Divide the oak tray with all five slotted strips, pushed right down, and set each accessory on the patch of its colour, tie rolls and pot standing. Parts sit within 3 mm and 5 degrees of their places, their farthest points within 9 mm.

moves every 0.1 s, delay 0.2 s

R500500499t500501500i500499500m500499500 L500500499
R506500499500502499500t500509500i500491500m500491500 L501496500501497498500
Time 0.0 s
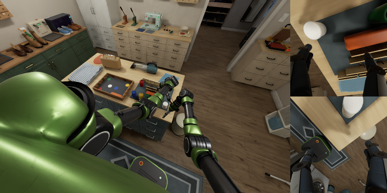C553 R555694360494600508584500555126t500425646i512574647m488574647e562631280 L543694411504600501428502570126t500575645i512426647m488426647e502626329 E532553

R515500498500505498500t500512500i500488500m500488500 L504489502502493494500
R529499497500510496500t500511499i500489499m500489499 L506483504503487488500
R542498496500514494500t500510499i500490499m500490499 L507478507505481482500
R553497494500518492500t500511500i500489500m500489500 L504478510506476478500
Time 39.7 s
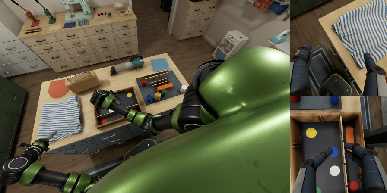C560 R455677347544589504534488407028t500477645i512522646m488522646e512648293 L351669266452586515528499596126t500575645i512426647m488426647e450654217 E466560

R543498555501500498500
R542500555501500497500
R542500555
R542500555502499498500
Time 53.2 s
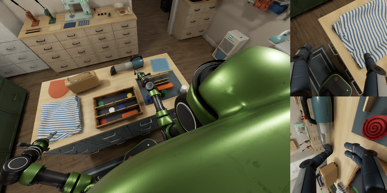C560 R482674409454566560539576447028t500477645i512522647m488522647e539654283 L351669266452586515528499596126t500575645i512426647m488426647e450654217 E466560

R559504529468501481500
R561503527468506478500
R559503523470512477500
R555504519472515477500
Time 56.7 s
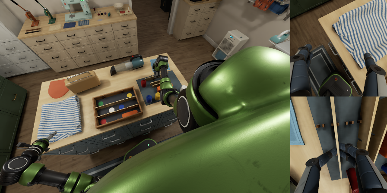C560 R527696429497599486534488407000t500490645i512507647m488507646e538637333 L351668266452586515528499596126t500575645i512426647m488426647e450654216 E466560

hold
hold
R499492499
R499482498
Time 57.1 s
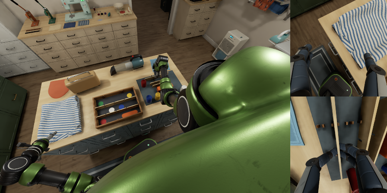C560 R527696429497599486534488407000t500491644i512507646m488507646e538637333 L351668266452586515528499596126t500575645i512426647m488426647e450654216 E466560

R499468498
R498458497500499500500
R491448491500496500500
R480444482500492500500
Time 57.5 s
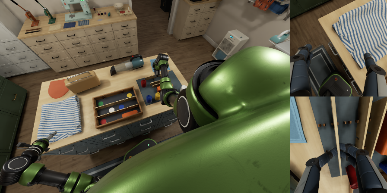C560 R527691429497599486534488407000t500491644i512507646m488507646e538637333 L351668266451586515528499596126t500575645i512426647m488426647e450654216 E466560

R467451471500487500500
R456463462499483499500
R448476456499479499500
R445485454499478500500
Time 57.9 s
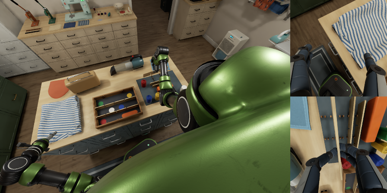C560 R521672424498599487542489410000t500491644i512507646m488507646e536638331 L351668266451586515528499596126t500575645i512426647m488426647e449654216 E466560

R444493452499477500500
R443497452499477500500
R443500452499477500500t500523487i500479488m500479488
R443500452499478500500
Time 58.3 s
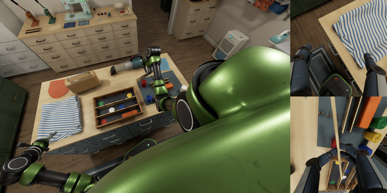C560 R503665408503599487564488424000t500491644i512507646m488507646e530642324 L351669266452586515528499596126t500575645i512426647m488426647e450654216 E466560

R444501452499478500500
R444500452499478500500
R444501452499477500500
R443500452499477500500
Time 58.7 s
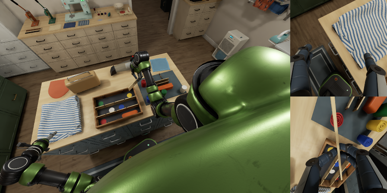C560 R482664391507599488583487445000t500491644i512507646m488507646e524645316 L351668266451586515528499596126t500575645i512426647m488426647e450654216 E466560

R443501452500477501500
R444501452500478501500
R445501452500478500500
R445500453499478500500
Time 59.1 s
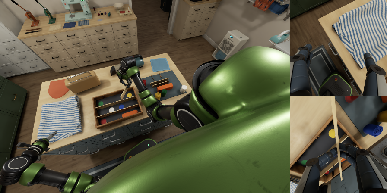C560 R462665374511599490595486471000t500491644i512507646m488507646e518645311 L351669266452586515528499596126t500575645i512426647m488426647e450654216 E466560

R444502453499478500500
R444505453500478500500
R445511453500478501500
R448517455500479501500
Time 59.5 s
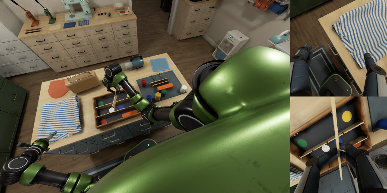C560 R442665357514599493599486499000t500491644i512507646m488507646e510644307 L351669266452586515528499596126t500575645i512426647m488426647e450654217 E466560

R455528461499482501500
R464536469500485500500
R479538481500491501500
R491532491500496501500
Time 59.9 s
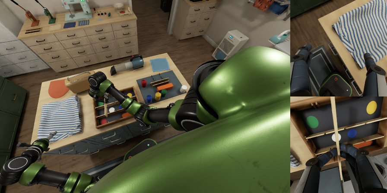C560 R423671341515599497596486525000t500491644i512507646m488507646e501642304 L351669266452586515528499596126t500575645i512426647m488426647e450654217 E466560

R499520497
hold
hold
hold
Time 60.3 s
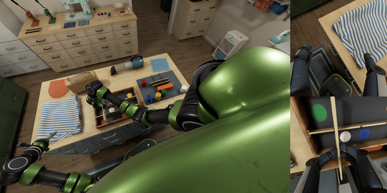C560 R417682336516599498593486533000t500491644i512507646m488507646e500641302 L351669266452586515528499596126t500575645i512426647m488426647e450654217 E466560

hold
hold
R501501500
hold
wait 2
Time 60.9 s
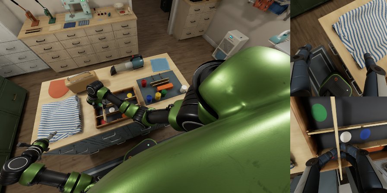C560 R417683336515599498594486532000t500491644i512507646m488507646e500642302 L351669266452586515528499596126t500575645i512426647m488426647e450654217 E466560

R502502499501499501500
R502503500501498503500
R502505499502498503500t500522488i500478487m500479488
R502505499502499502500
R502506499503500501500
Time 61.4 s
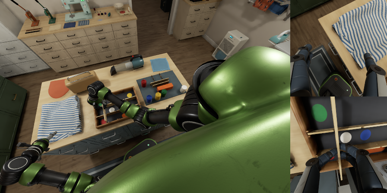C560 R418683336513599499593488534000t500491644i512507646m488507646e501642301 L351669266452586515528499596126t500575645i512426647m488426647e450654217 E466560

R501505499
R501505498500500500500
R501505497
R501505498498500499500
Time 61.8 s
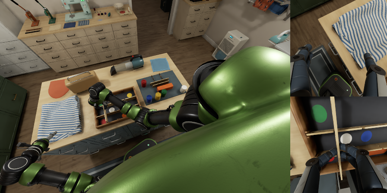C560 R418685336512599502593488534000t500491644i512506646m488507646e503643300 L351669266452586515528499596126t500575645i512426647m488426647e450654217 E466560

R500505500497500499500
R500507500497500499500
R500509500
R501512500
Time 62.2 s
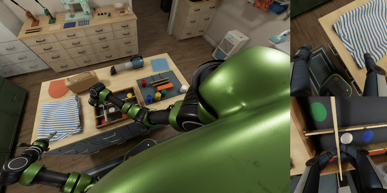C560 R418687336513599499593488534000t500491644i512506646m488507646e502643300 L351669266452586515528499596126t500575645i512426647m488426647e450654217 E466560

R501515499
R501518499
R502520498500500500500
R502521498
